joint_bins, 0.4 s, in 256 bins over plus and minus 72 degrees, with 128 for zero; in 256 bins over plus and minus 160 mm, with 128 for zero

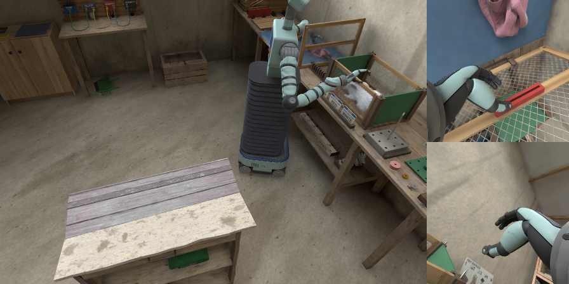R joints 1 57 -6 129 -35 -33 102, 481 -302 355, 94 13 -31, 31 4 95, 52, tips 13 7 104, 17 71 105, 3 71 105. L joints -5 47 39 77 129 -104 142, 374 558 184, 78 -62 6, -3 6 100, 41, tips 13 -12 104, 18 -66 105, 3 -66 105. Torso joints 346. Base. Camera -207 -1859 1241, -11 70 -71, 99 15 0

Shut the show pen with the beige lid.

128 128 128 128 128 128 128 163 128 128 128 128 128 128 128 128 128 133 127 123 130 123 133 131 104 128 121 127 128 132 128 128 130 128 128 128 128 128
